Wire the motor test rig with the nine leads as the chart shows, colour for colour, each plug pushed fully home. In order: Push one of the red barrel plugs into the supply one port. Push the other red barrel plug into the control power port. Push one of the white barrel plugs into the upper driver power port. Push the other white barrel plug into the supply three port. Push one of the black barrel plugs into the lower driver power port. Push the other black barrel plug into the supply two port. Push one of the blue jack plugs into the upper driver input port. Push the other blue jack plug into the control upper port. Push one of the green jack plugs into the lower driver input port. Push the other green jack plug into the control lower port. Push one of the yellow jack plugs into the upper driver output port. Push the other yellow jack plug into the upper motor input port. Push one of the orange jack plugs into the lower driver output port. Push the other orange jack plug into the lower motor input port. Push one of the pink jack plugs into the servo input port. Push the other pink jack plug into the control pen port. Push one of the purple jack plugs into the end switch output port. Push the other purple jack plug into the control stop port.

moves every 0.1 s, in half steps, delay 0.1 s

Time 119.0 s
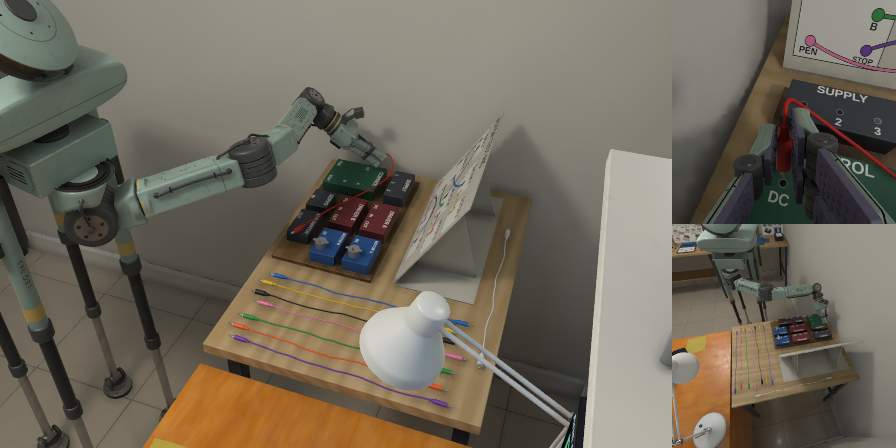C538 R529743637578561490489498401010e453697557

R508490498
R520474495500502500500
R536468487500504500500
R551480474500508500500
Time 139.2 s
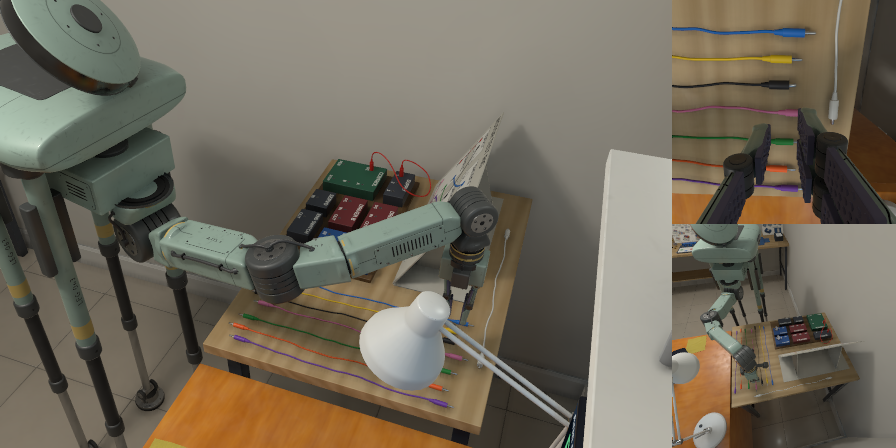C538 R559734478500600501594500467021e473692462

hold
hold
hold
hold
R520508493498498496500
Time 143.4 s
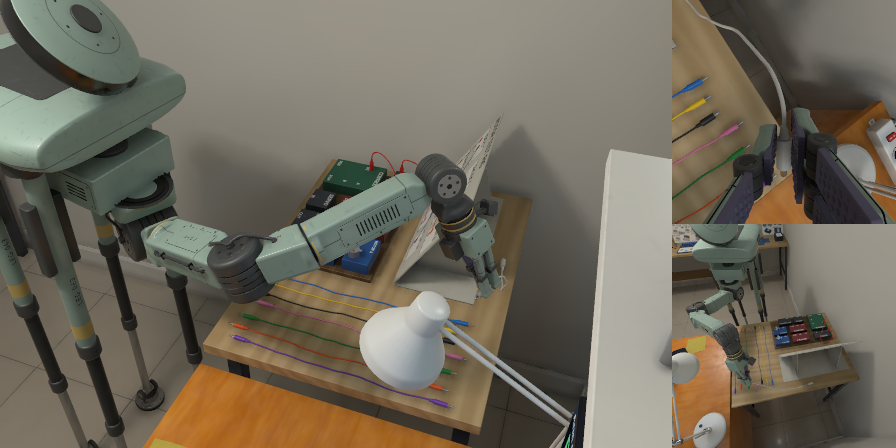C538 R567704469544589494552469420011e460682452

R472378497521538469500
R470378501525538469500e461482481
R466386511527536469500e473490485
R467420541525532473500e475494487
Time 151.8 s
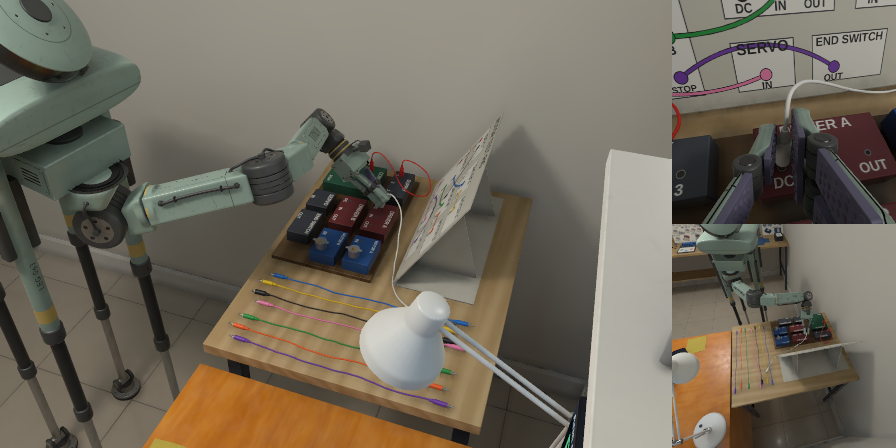C538 R529745591567561458448499415011e464690531

R490506506
R494508502
R496510500
R498512500
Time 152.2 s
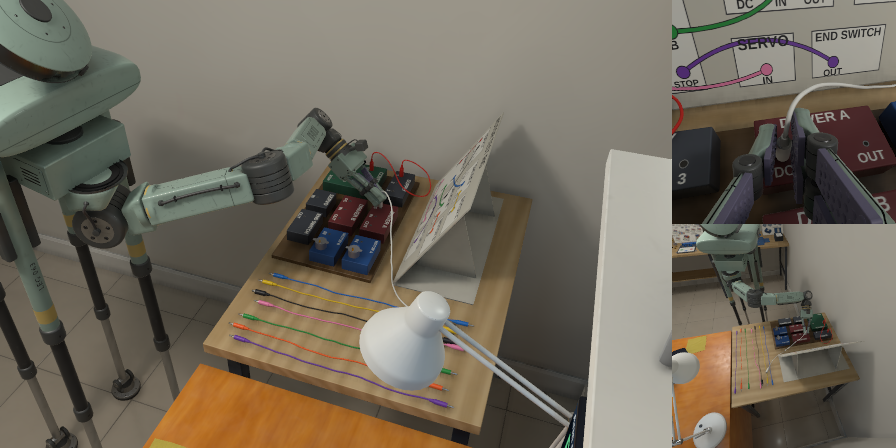C538 R528745592567561458448499415011e464690532

R500516500
R500518500
R500518498
hold
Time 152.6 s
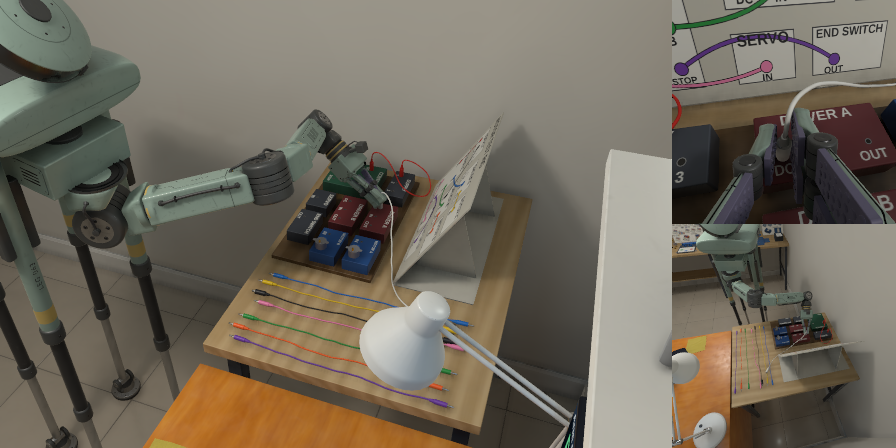C538 R528746592567561458448498415011e464691532

hold
R500506498
R500504498500500502515
R500504498500500502510
hold
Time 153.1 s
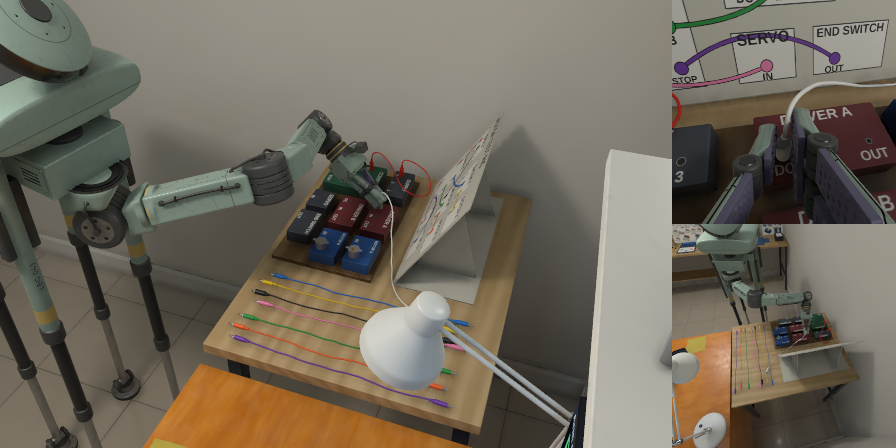C538 R528746592567561458448499415012e464691532

R500498500
hold
hold
hold
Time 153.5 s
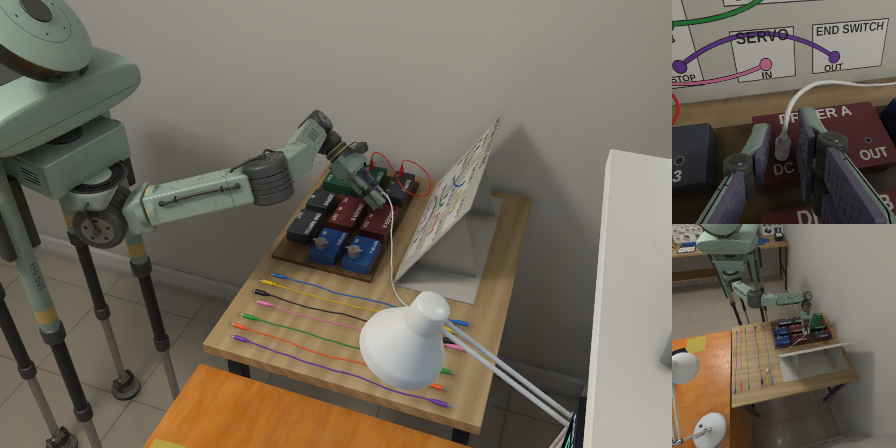C538 R528747592567561458448498415021e464691532

R484486509
R467468517498498502500
R462452513492490510500
R466446501485482521500
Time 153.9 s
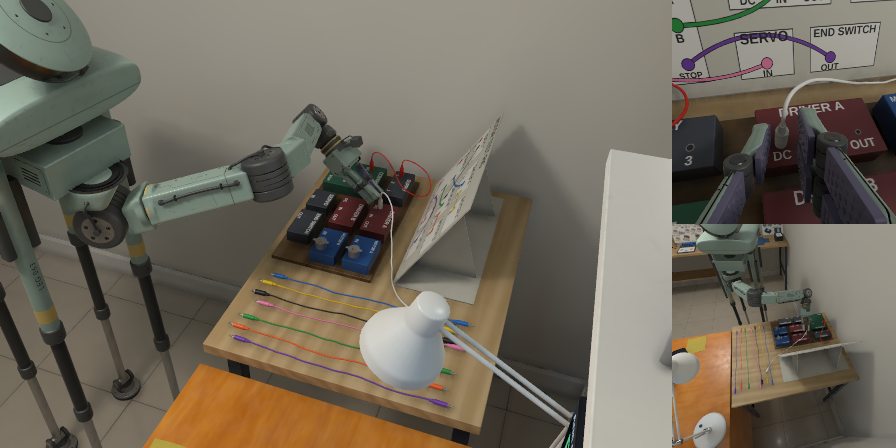C538 R523742594567562458450496414021e464689532

R481458467477468533500
R496474436472456543500
R503488412470450549500
R502496400470444549500
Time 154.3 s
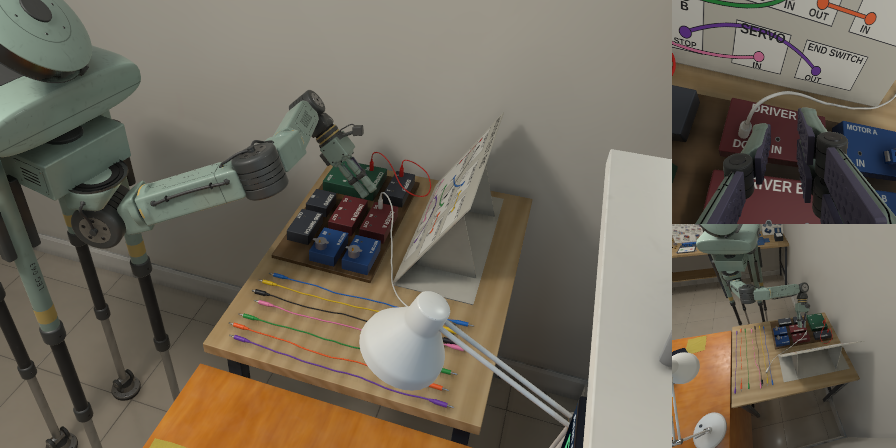C538 R519734585560571463479470407021e461681523

R502500398472442547500
R504502400474440547500
R508506402476438545500
R512508397479436541500
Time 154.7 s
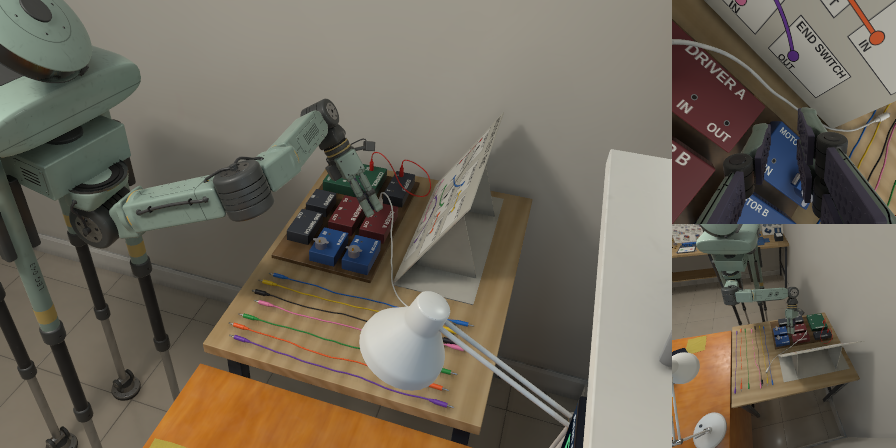C538 R520734563546584471534453418021e456677501

R512508397481434541500e467518417
R512508399483432539500
R518510403487430536500
R525512405489428534500
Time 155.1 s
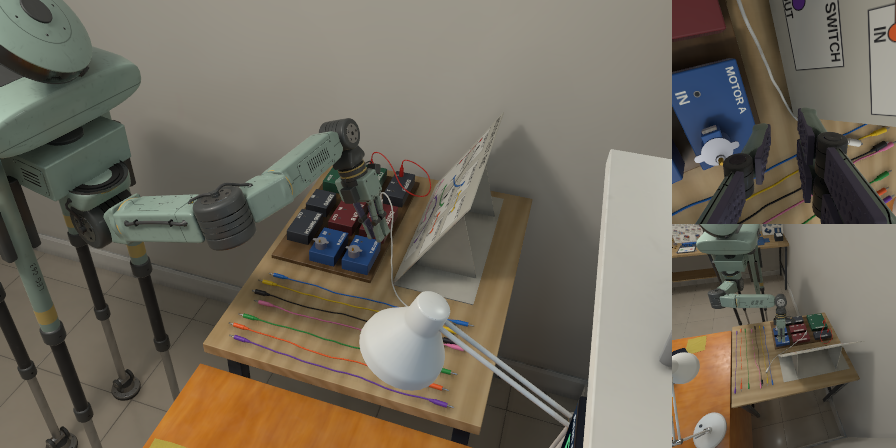C538 R523736541532592480580462454021e449680483

R531514413493426534500
R537512415495426532500
R549516414497424528500
R555520418501426526500
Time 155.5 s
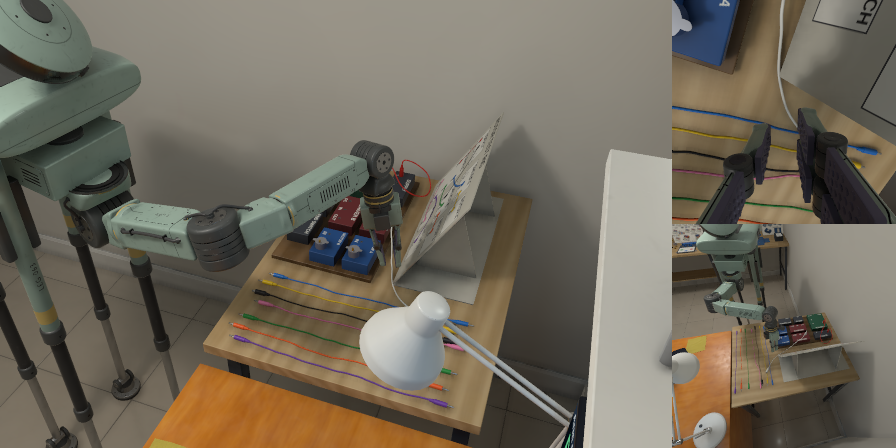C538 R530738521517598490598484506021e446686476

R559522428503430524500
R558522442505436520500
R544534458505450514500
R531550473502468506500
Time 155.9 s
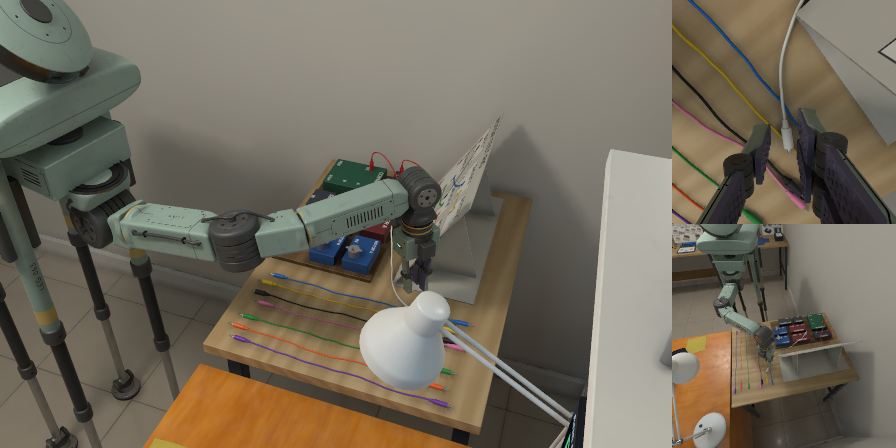C538 R543743506502600500585499553021e453693484

R517556483500482502500
R508548494
R502528498
hold
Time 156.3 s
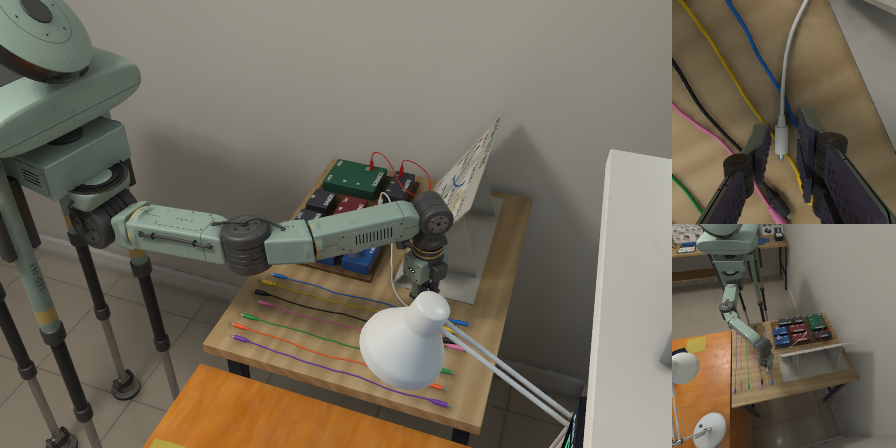C538 R546754503499600501578500563021e457700489

R500500500
hold
R500502500
R498512500
R498522500500502500500
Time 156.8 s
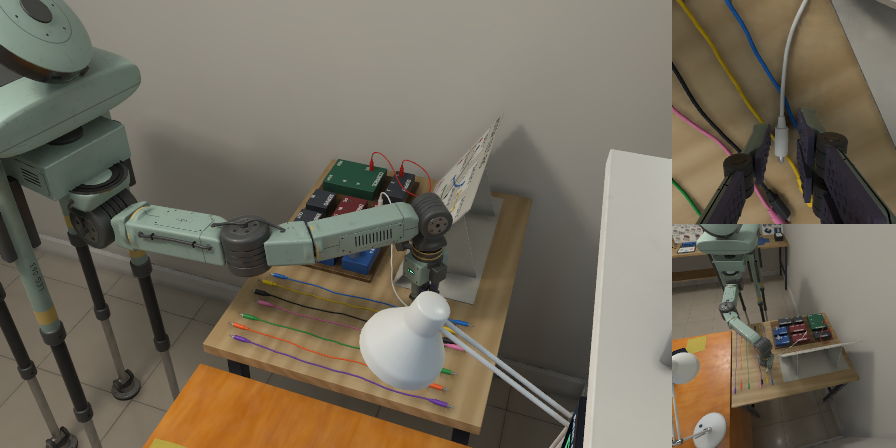C538 R546755503500600500578500563021e457700488

R498526498
R498520498
R498512500
R500504500
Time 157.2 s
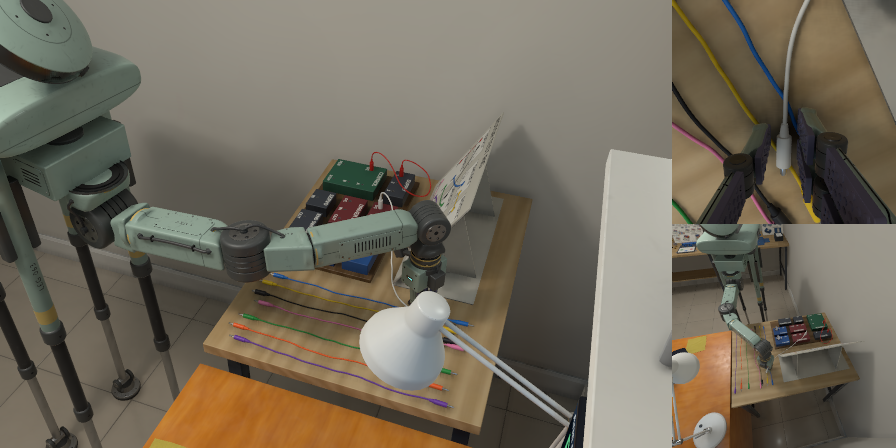C538 R545759502500600500578500562021e457702486

hold
R500500500500500500479
hold
hold
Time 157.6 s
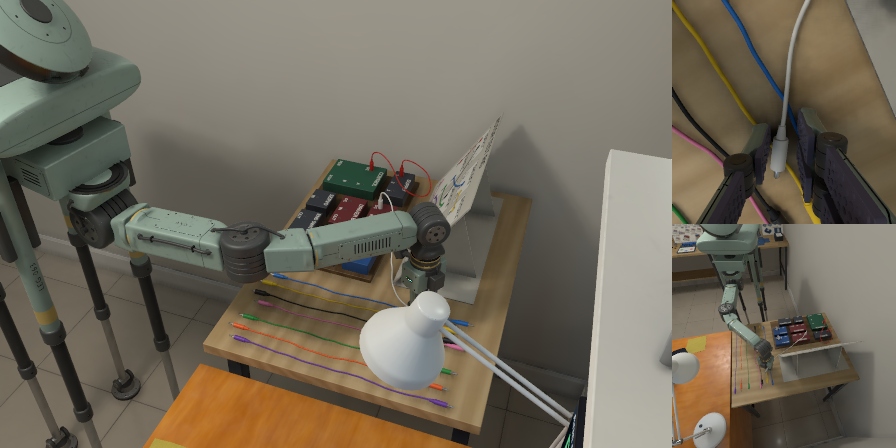C538 R545760502500600500578500562020e457703486

hold
hold
hold
hold
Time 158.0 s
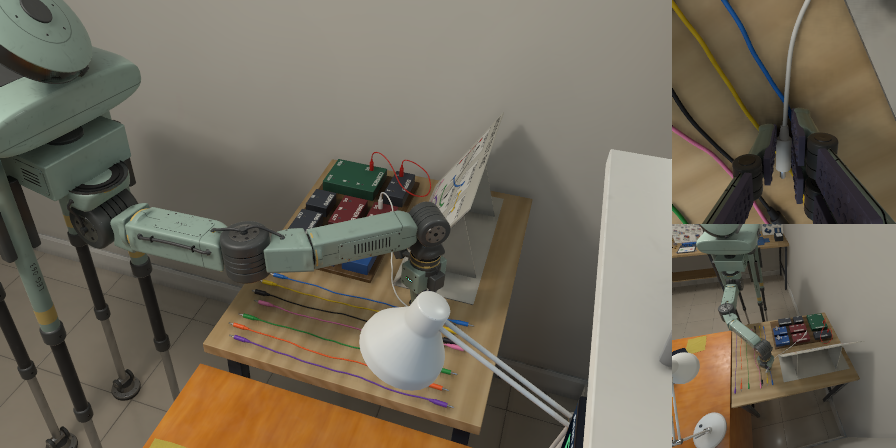C538 R545760502500600500578500562011e456703486

hold
R496474508500502500500
R491448518498506498500
R477432531498516494500
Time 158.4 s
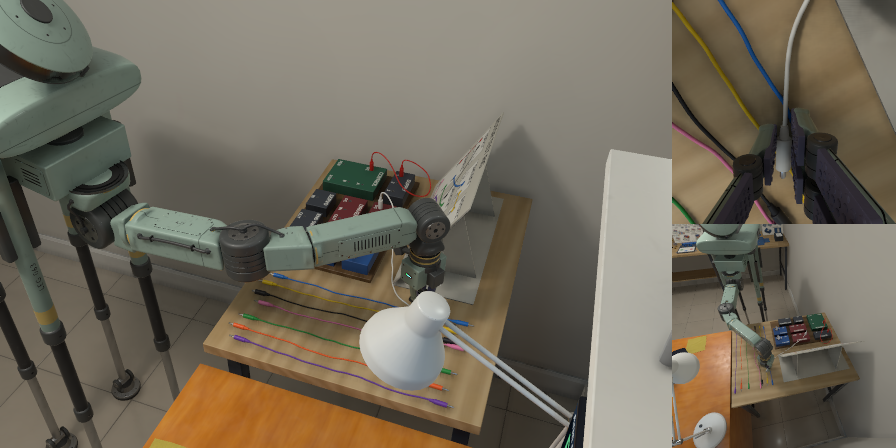C538 R545756504500600500579500561011e456702486

R462426545498528490500
R448426558497540486500
R439426570497548484500
R437426574499550484500
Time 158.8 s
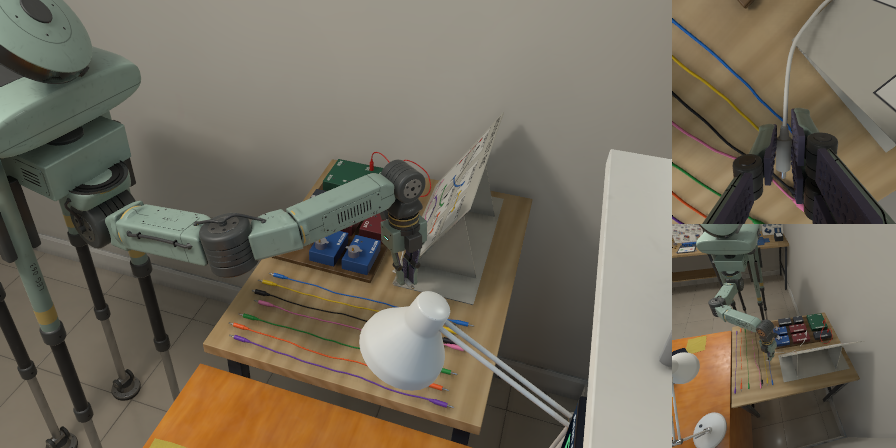C538 R536740515510599496591493540011e450692479

R439428574503550484500
R437432576505550482500
R437436574505548482500e484458503
R441434580505550482500e501478514
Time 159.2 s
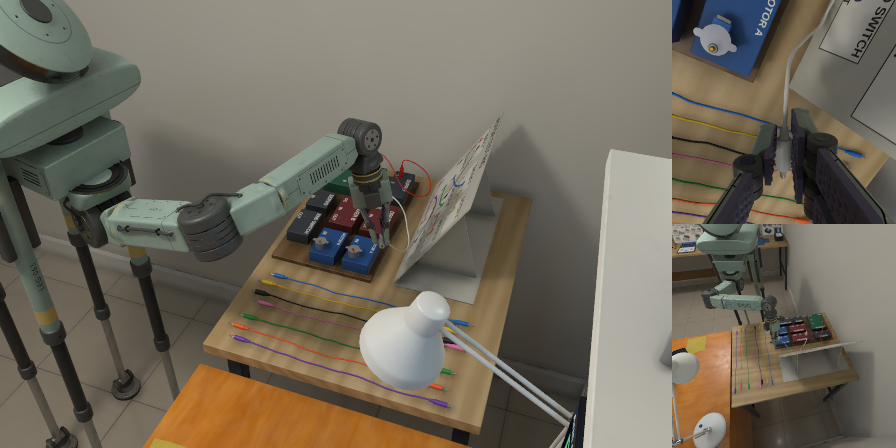C538 R522725531522597492598478504011e443679475

R449436586507552480500e509474530
R456444600509554478500e518470547
R464454607511552476500e530482563
R474468613513550475500e533482577
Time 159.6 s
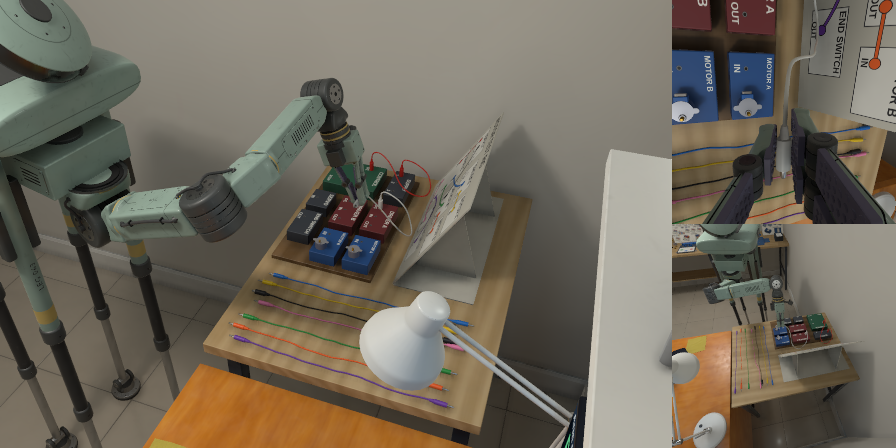C538 R511712551533593486587464465011e445673481

R482476619515550473500e529472591
R491480624515548473500e528472603
R499486624517546473500e530488611
R505496624519544471500e536516615
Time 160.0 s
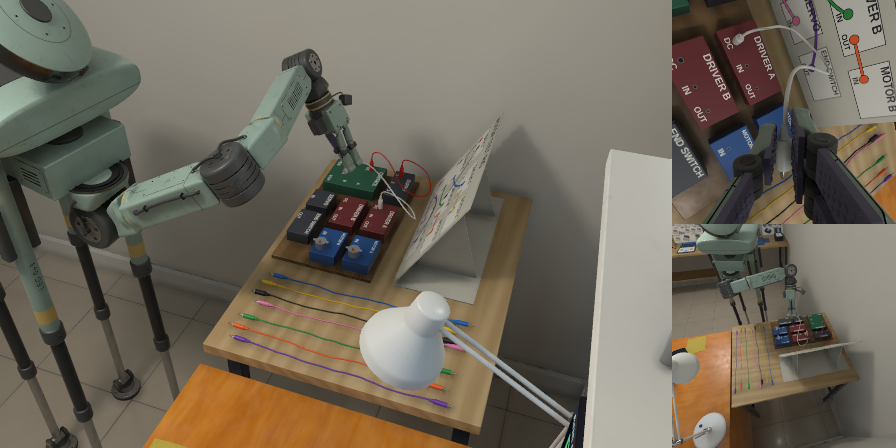C538 R508707577545587481559455433011e451668501

R508506618521544471500e528522613
R518518613525548467500e518520613
R530526603529550463500e512522610
R553544582532552459500
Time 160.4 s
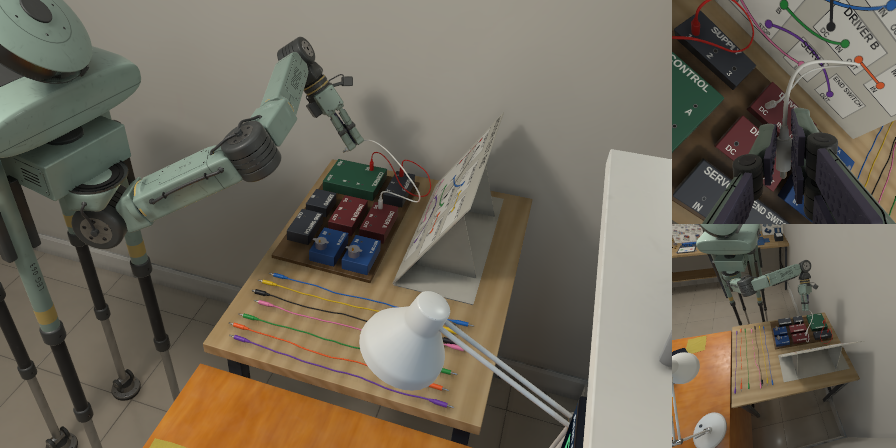C538 R511709603556579476520459411011e457671526

R574562557534550457500
R587574527536546459500
R588576503533538465500
R578570487525526473500
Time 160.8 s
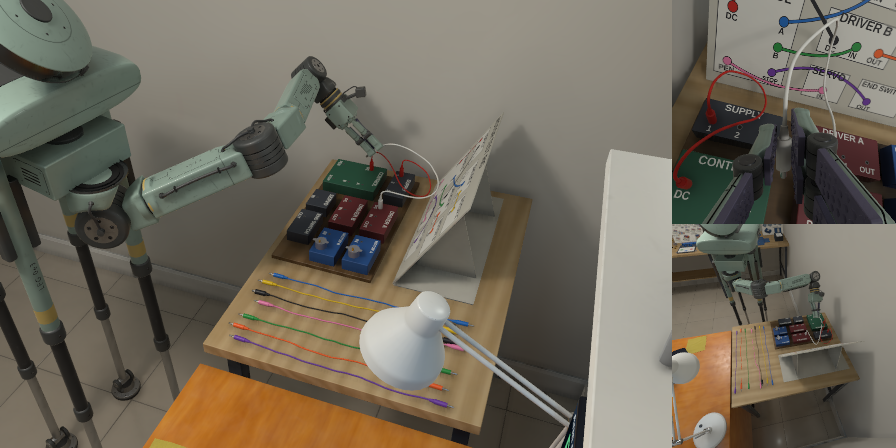C538 R527722614569567471476483404011e460681543

R563566484517516481500
R547562484510508490500e508530496
R533558485504504496500e506524498
R524552487502500498500
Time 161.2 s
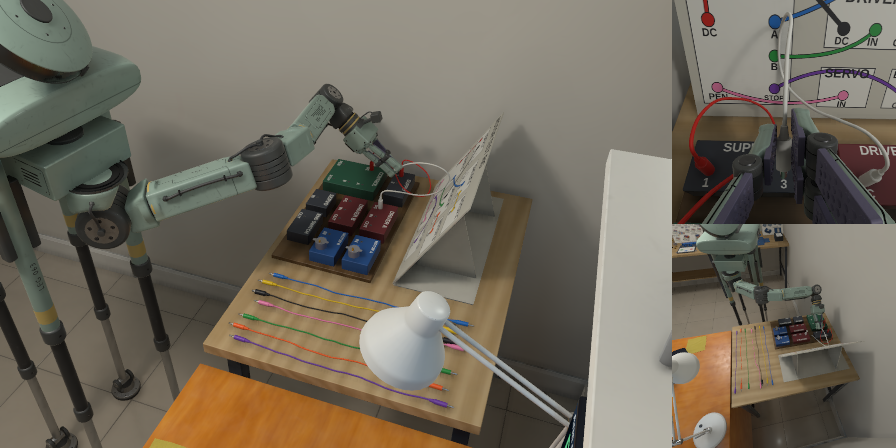C538 R539736611573562470464497407011e462690545

R520544489
R512526492500500500500
R504510496
R500500500
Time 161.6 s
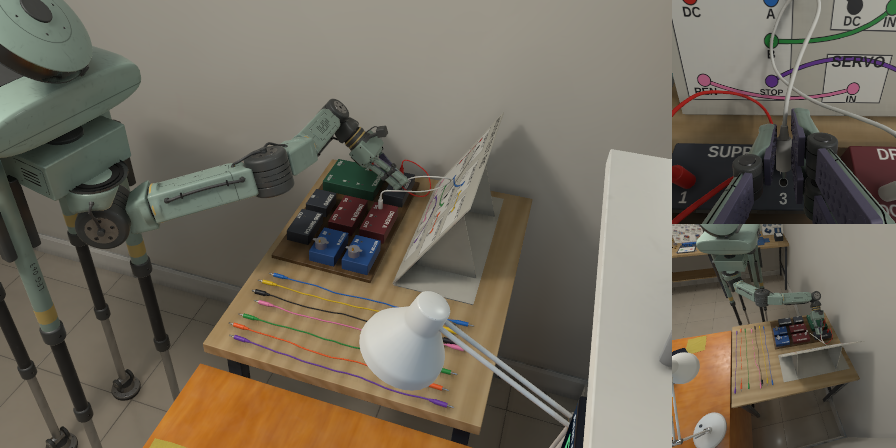C538 R542744609573561470464498407011e463695544

hold
R500500500
R500502500
R500506498
R498510498
R498510498
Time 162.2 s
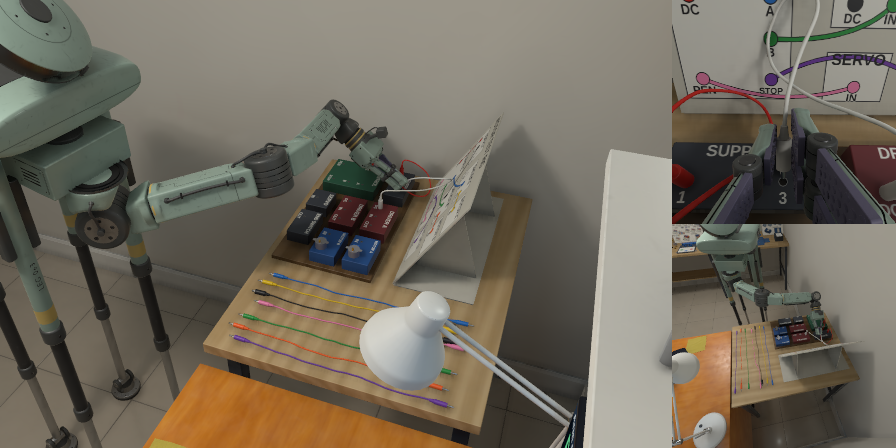C538 R542745609573561470464498407011e463695544

R500508498
R500506498
R498504500
R494502502
